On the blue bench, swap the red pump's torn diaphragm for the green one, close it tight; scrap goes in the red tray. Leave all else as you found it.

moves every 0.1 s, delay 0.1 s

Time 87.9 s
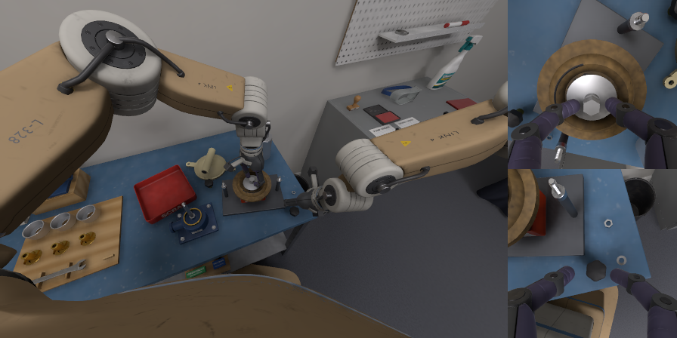C553 R537628309486592536599512508039t500472646i500528646e591532292 L500624330500600500445500584027t500522646i500479646e457526306 E507553

L499499499500557500500e501501500
L499499498501556500500e501503500
L499498499501556500500e501503500
L499498499500556500500
L499499498500556500500e502500499
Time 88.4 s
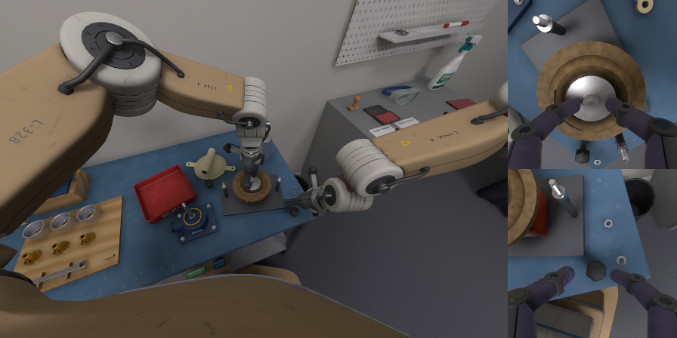C553 R537628309486592536599512508039t500472646i500528646e591532292 L500624330500600500542500591027t500522646i500479646e457526307 E507553

L499499498500557500500e501503500
L499499499500556500500e500505501
L499498499500557500500
L500499499500556500500e503501499
L499499499500556500500e499502501
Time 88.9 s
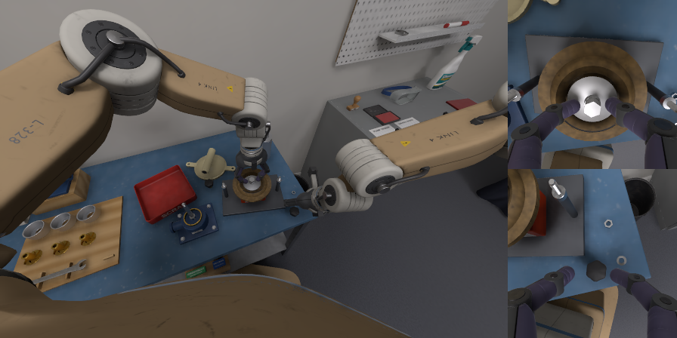C553 R537628309486592536599512508039t500472646i500528646e591532292 L500624329500600500599500513027t500522646i500479646e458525306 E507553

L499499499500556499500e498503501
L499498499500556500500e501502500
L499498499500552500500
L499498499500534500500
L499499499500513500500
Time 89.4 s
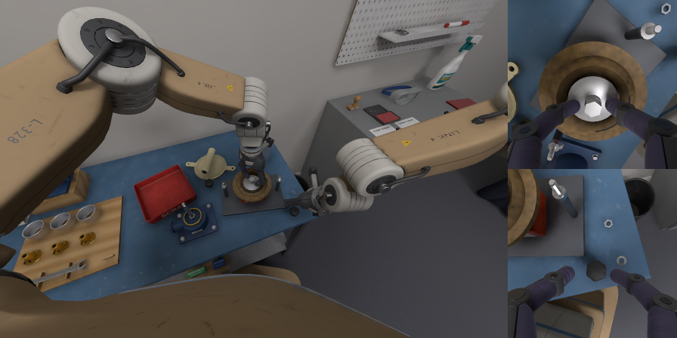C553 R537628309486592536599512508039t500472646i500528646e591532292 L500624329500600500568500426027t500522646i500479646e458525306 E507553

hold
Lt500494500i500505501
Li500510501
Lt500494499i500505500
Lt500494500i500506500
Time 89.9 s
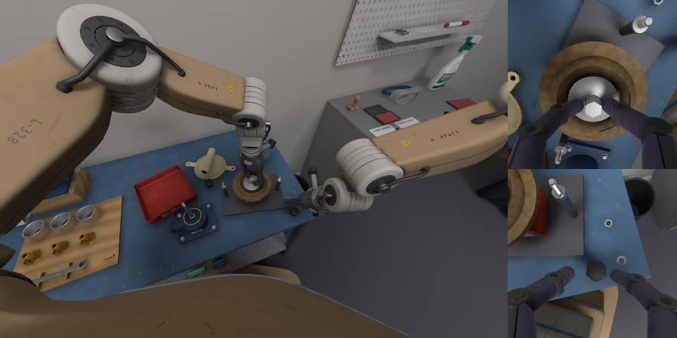C553 R537628309486592536599512508039t500472646i500528646e591532292 L500624330500600500564500423015t500517646i500485647e458524306 E507553

Lt500490496i500514494
Lt500479490i500531483
Lt500472483i500540473
Lt500475486i500536477
Lt500474486i500536477
Lt500474486i500537476
Lt500473485i500538475
L499498499500496500500
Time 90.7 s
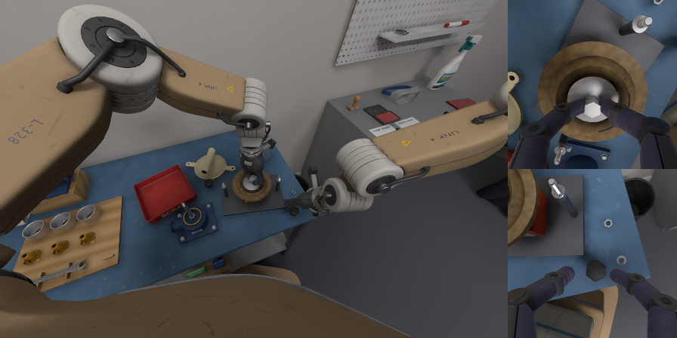C553 R537628309486592536599512508039t500472646i500528646e591532292 L500624329500600500564500423010t500514645i500487646e458524306 E507553

L499498499500477500500
L499498499500457500500
L499498499500446500500
L499498498500445500500
L499498498501444500500
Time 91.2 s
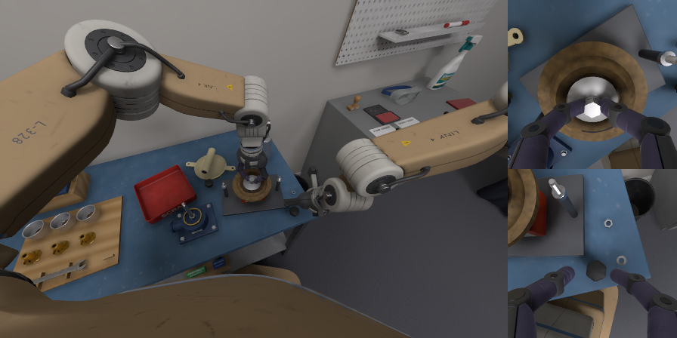C553 R537628309486592536599512508039t500472646i500528646e591532292 L500624329500600500596500473010t500514645i500487646e457528307 E507553

L499498498501444500500
L499498499500444500500
L500498499500443500500e501509500
L500498499500444500500e502503500
L500497499500443500500t500474486i500538476e503499499
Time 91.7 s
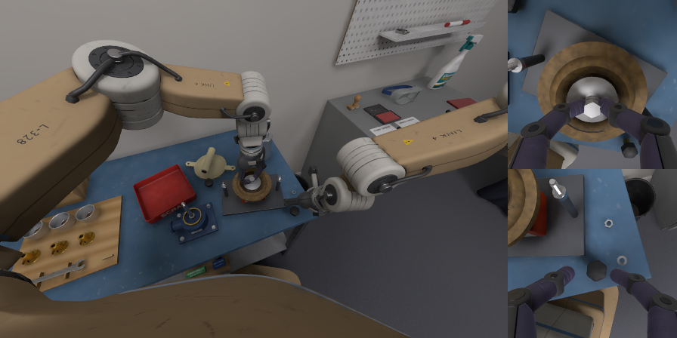C553 R537626309486592536599512508039t500472646i500528646e591530292 L500622329500600500574500567010t500514645i500487646e455532308 E507553

L500498499500444500500t500473485i500539475e503500499
L500498499501443500500e502500499
L500498499501444500500e502499500
L500498499500443500500t500474486i500538476
L500498499500443499500e500501501
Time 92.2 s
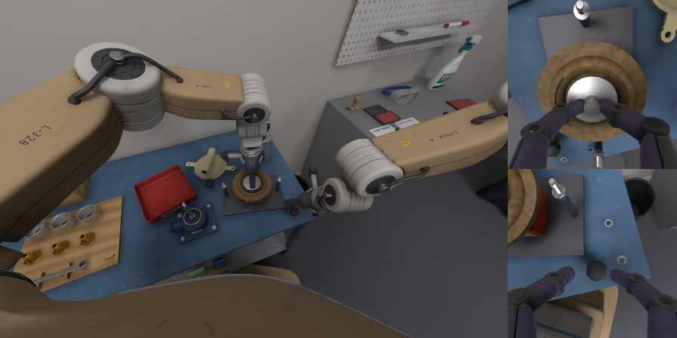C553 R537628309486592536599512508039t500472646i500528646e591532292 L500624329500600500483500599010t500514645i500487646e455533308 E507553

L500498500501443500500e502498498
L500498500501444500500
L500498500500443500500e502501500
L500498500500444500500e504497500
L500498500501445500500t500475487i500537477e502498499
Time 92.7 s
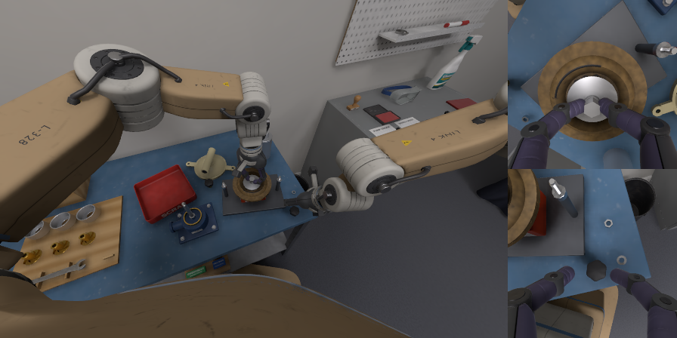C553 R537628309486592536599512508039t500472646i500528646e591532292 L500624329500600499404500528010t500514645i500487646e455533308 E507553

L500498501501444500500e502502500
L499498501500443500500e502502500
L499498501500444500500e502500499
L499498500501443500500e501498499
L499498500501444500500i500536478e501498499
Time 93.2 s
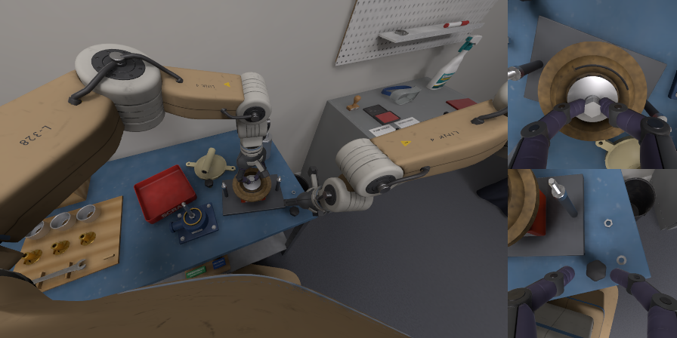C553 R537628309486592536599512508039t500472646i500528646e591532292 L500624329500600499418500442010t500514646i500487646e455534308 E507553

L499498500500447500500t500481491i500528485
L498498500500466500500t500493497i500510496
L498498500500486500500t500501500i500499500
Lt500503500i500497500
Lt500504500i500495500
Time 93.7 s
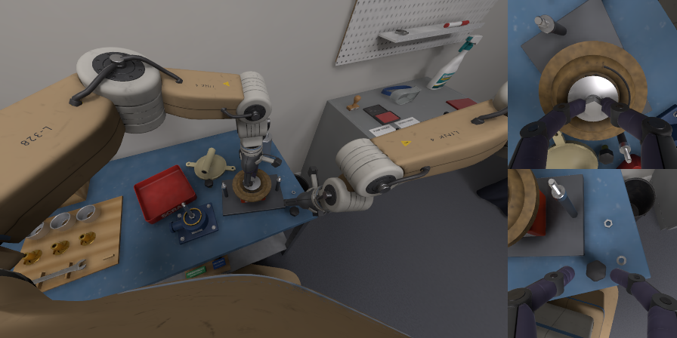C553 R537628309486592536599512508039t500472646i500528646e591532292 L500623329500600500466500406014t500517646i500486647e455534308 E507553

Lt500506500i500492500
Li500494500
Lt500502500
L500499498500504500500i500499500
L499499499500521500500
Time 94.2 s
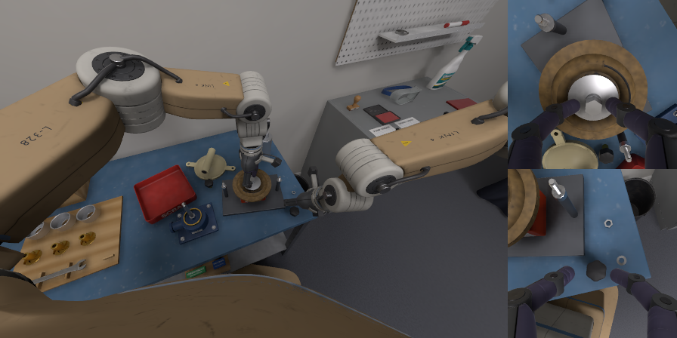C553 R537628309486592536599512508039t500472646i500528646e591532292 L500623329500600500466500406028t500523646i500478647e455534308 E507553

L499498499500540500500
L499498499501551500500e504487498
L500499498500553499500
L499499498500552500500
L499499499500554500500
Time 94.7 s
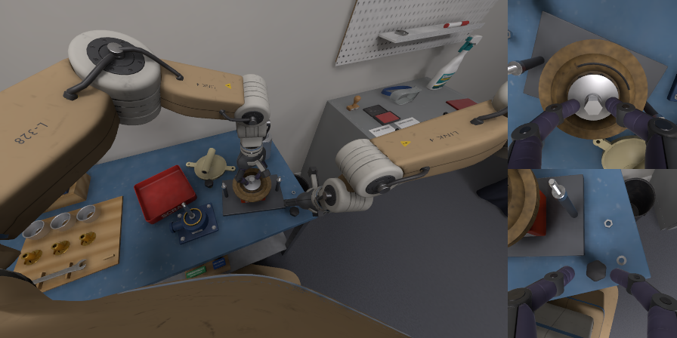C553 R537628309486592536599512508039t500472646i500528646e591532292 L500624330500600500407500464027t500523646i500478647e456529307 E507553

L499498499500554500500
L499498499500553500500
L499498498500552500500e503495498
L499499498500553500500e502499499
L499499499500552500500e501503500
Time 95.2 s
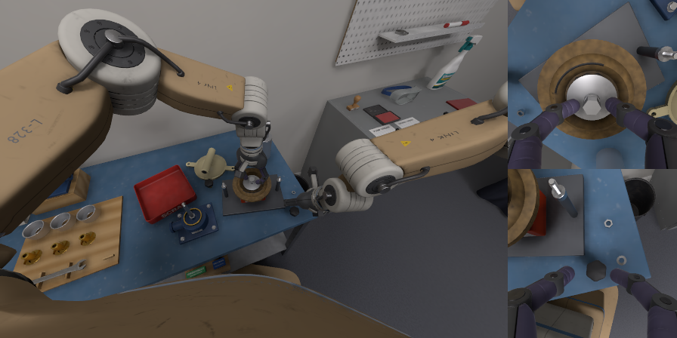C553 R537628309486592536599512508039t500472646i500528646e591532292 L500623329500600500416500555027t500522646i500478647e457525306 E507553

L499498499500554500500e501503500
L499499499500553500500
L500499499500553500500e502502500
L500498499500553500500e502503500
L499499499500553500500e500504501
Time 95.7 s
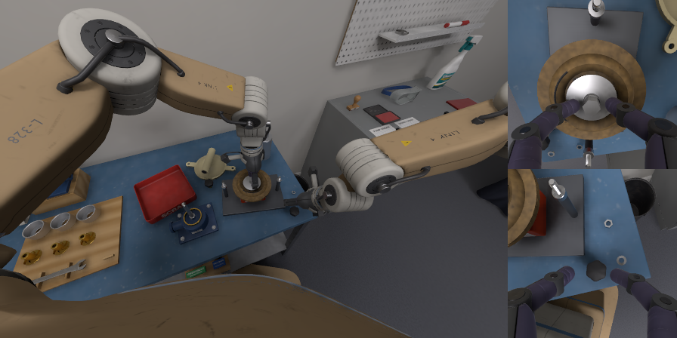C553 R537628309486592536599512508039t500472646i500528646e591532292 L500624330500600500496500600027t500522646i500478647e457526306 E507553

L499499498500553500500
L499498498500553500500e500499500
L499498498500554500500e499503501
L498499499500553500500
L499499500500552500500e503500499
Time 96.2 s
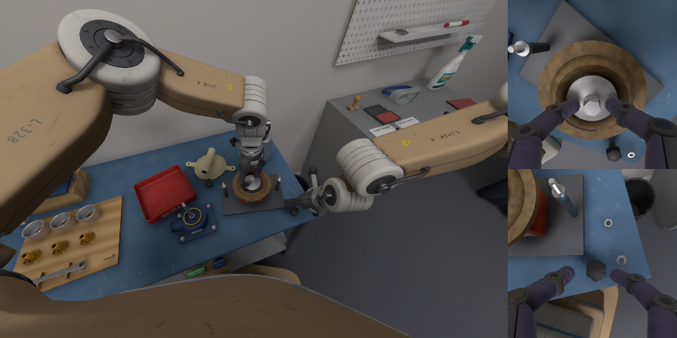C553 R537628309486592536599512508039t500472646i500528646e591532292 L500623329500600500579500561027t500522646i500478647e457525306 E507553

L500499499500550500500e500502501
L499499499500532499500
hold
hold
Lt500494500i500506500
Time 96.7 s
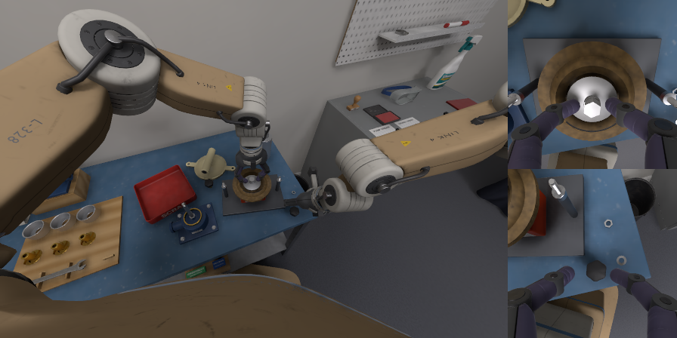C553 R537628309486592536599512508039t500472646i500528646e591532292 L500624329500600500598500517027t500522646i500478647e457525306 E507553

Lt500496499i500506499
Lt500483493i500524490
Lt500495500i500505500
Lt500499500i500503499
Lt500484493i500525488
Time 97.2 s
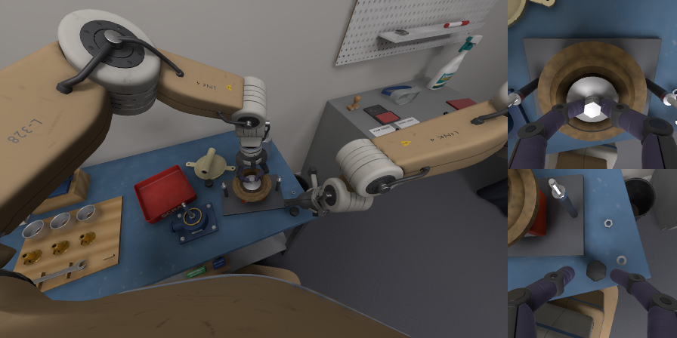C553 R537628309486592536599512508039t500472646i500528646e591532292 L500623330500600500598500518014t500516646i500485646e457525306 E507553

Lt500470482i500543469
Lt500465476i500548460
Lt500466477i500547461
Lt500465477i500548461
hold
hold
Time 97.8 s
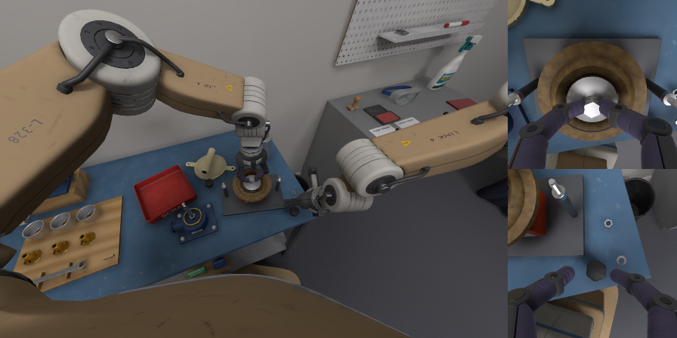C553 R537628309486592536599512508039t500472646i500528646e591532292 L500624329500600500598500518010t500513644i500487645e457526306 E507553

L499498499501478500500
L499498499500456500500
L499498499500446500500
L500498499500446500500
L500498499500446500500
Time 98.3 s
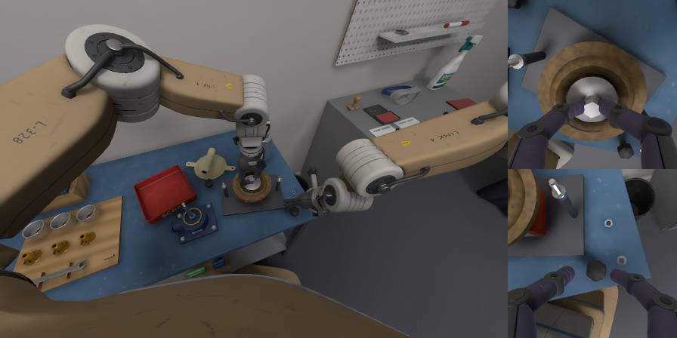C553 R537628309486592536599512508039t500472646i500528646e591532292 L500624329500600500572500570010t500513644i500487645e456529307 E507553

L500498499500445500500
L500498499501446500500e500507500
L500498499501445500500e501501499
L500498499500445500500
L500498500500444500500e502501501
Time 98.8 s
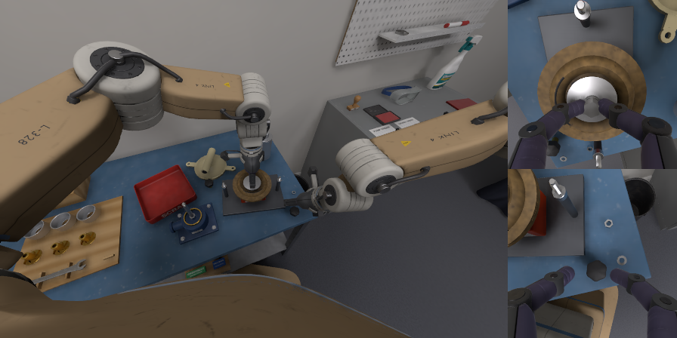C553 R537628309486592536599512508039t500472646i500528646e591532292 L500624329500600500482500598010t500513644i500487645e455533308 E507553

Re500498500 L500498500500445500500e502499498
L500497500501445500500e502499500
L500498500501445500500e502499499
L500498500501444500500e502499499
L499498500500444500500
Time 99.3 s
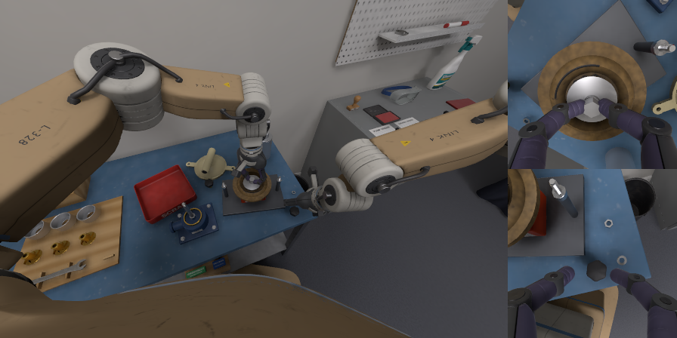C553 R537628309486592536599512508039t500472646i500528646e591532292 L500623329500600500405500530010t500513644i500487645e455533308 E507553

L499498501500445500500e502501501
L499498501501445500500e502497499
L499497500501449500500
L499495501501466500500
L499495500
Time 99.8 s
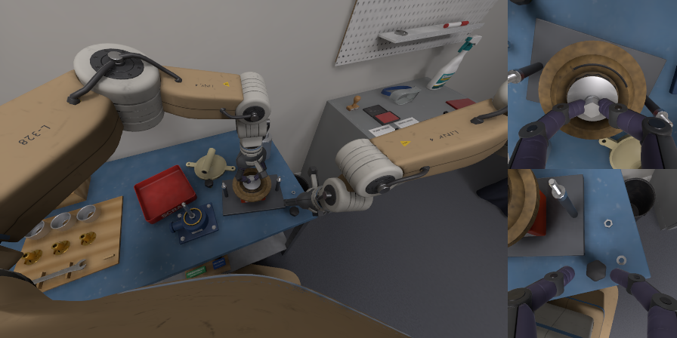C553 R537628309486592536599512508039t500472646i500528646e590532292 L500623329500600500414500449010t500513644i500487645e454533308 E507553

L499495499500498500500
hold
hold
hold
L499488497e500487500
L499480493e498478499
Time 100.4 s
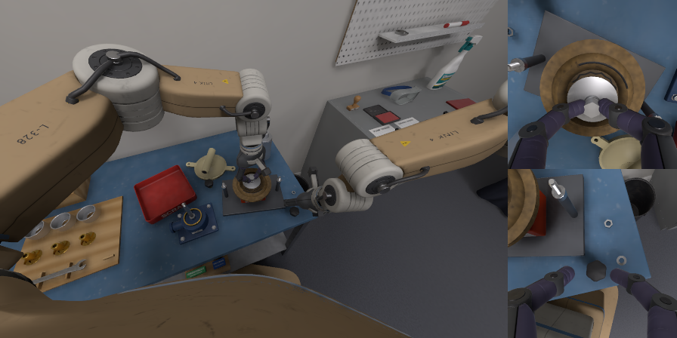C553 R537628309486592536599512508039t500472646i500528646e590532292 L500622329500600500417500445010t500513644i500487645e454533308 E507553

L498485477e492483501
L497498460e490491502
L496505450e492497502
L495508446500500500500e496502501
L496516449
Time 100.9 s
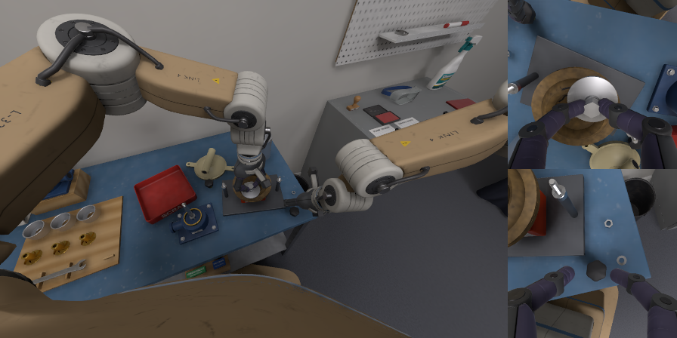C553 R537628309486592536599512508039t500472646i500528646e590532292 L499619313500600501417501445010t500513644i500487645e450527309 E507553

L497525457
L498534473
L499540486
L499534496
L499525498
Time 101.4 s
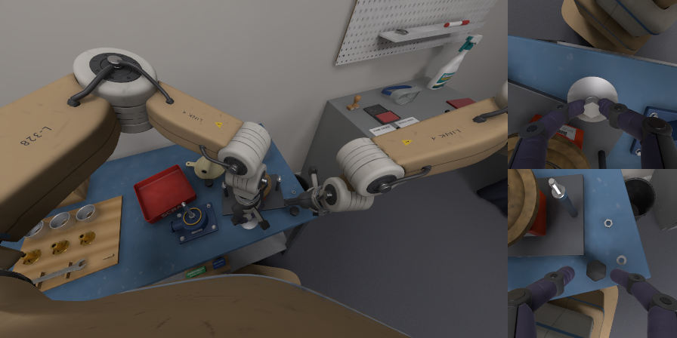C553 R537627309486592536599512508039t500472646i500528646e590531292 L498633298500600500417500445010t500513644i500487645e453537309 E507553

L499511499
L499503499
hold
hold
L500505499501500499500
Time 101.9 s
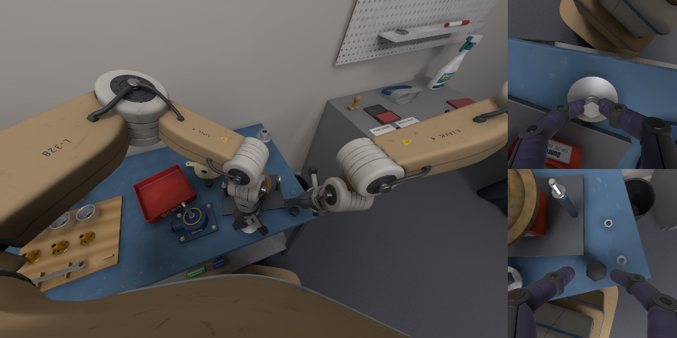C553 R537627309486592536599512508039t500472646i500528646e590531292 L497640298500600500417500445010t500513644i500487645e454542308 E507553

L500511498501500498500
L499512498501500498500
L499508499t500473485i500540474
L499504499t500490496i500516494
Lt500501500i500499500
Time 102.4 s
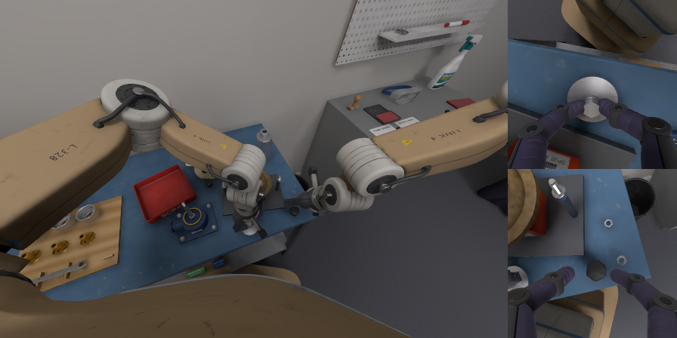C553 R537628309486592536599512508039t500472646i500528646e590531292 L498645298502600501417503445010t500513644i500487645e453546308 E507553

Lt500503500i500497500
L500500499t500503500i500497500
hold
hold
Lt500501500i500499500
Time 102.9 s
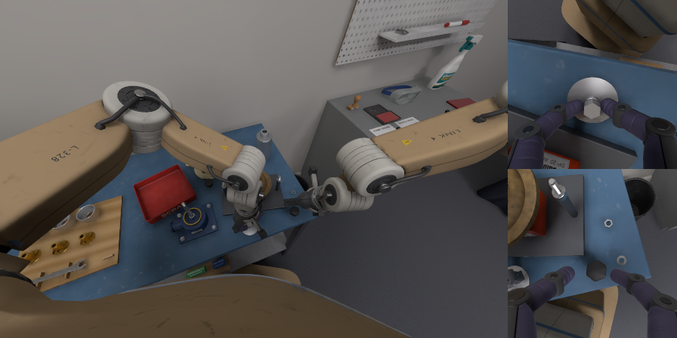C553 R537628309486592536599512508039t500472646i500528646e590531292 L498645298502600501417503445019t500518644i500482646e453546308 E507553

Lt500503501i500497501
Lt500503501
Lt500503501i500497501
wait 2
L499488499t500501500i500499500
L499479499500502500500t500504500i500497500
L499477499501512500500i500497500
L499482499503522500500t500505500i500495500
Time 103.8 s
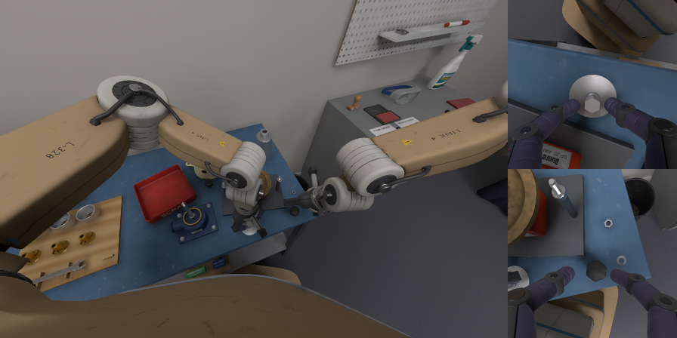C553 R537628309486592536599512508039t500472646i500528646e590531292 L498641297502600501416503446027t500522646i500478647e452543309 E507553

L499483499504529500500i500496500
L499484499504532500500t500505500i500494500
L499485499504533500500
L500485499504534500500t500505500i500494500
L500485498504534501500t500504500
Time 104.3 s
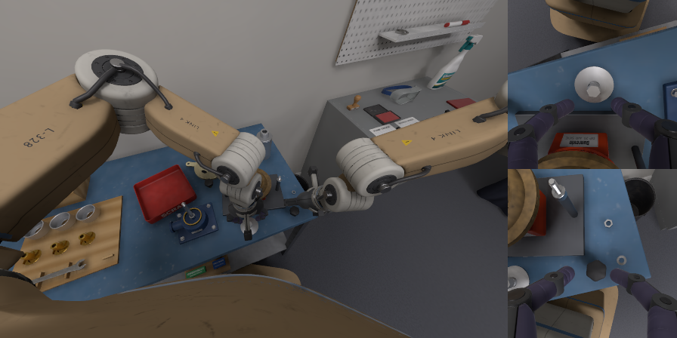C553 R537628309486592536599512508039t500472646i500528646e590531292 L497632298505600507400505499043t500530646i500471647e452533309 E507553

L499485498504533501500t500506500i500494500e501481498
L499485499505533502500
L499485500505533502500t500505500i500494500
L499486500505533502500t500504501
L499487501505532502500t500505501i500494500
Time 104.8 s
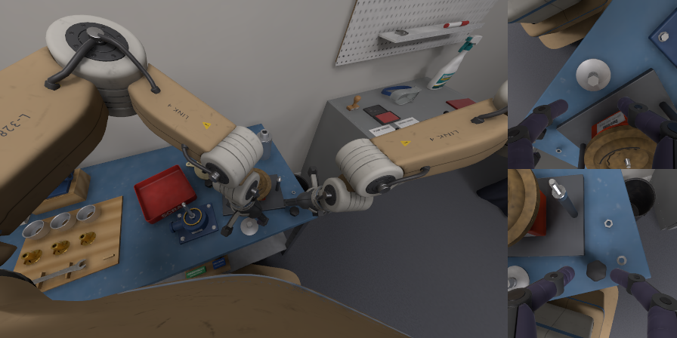C553 R537628309486592536599512508039t500472646i500528646e590532292 L498626298507599511414501551056t500537646i500464647e452526308 E507553

L499488502506533503500t500504500
L499489503506533503500t500505500i500495500
L499490503506533504500t500504500i500496500e499485497
L499490504507533504500t500505500i500494500
L500491505507532504500t500504500
